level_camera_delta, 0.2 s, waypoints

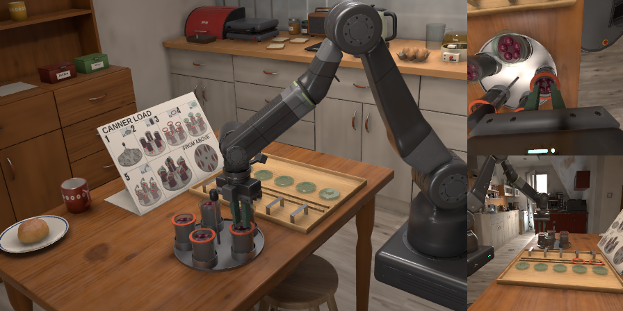R -31 671 1114, 0 100 0, 76 -1 -65, 22. Base. Camera 1536, -3 40 92, 100 8 0

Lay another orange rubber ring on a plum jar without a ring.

R500482506501500500499 B500500500
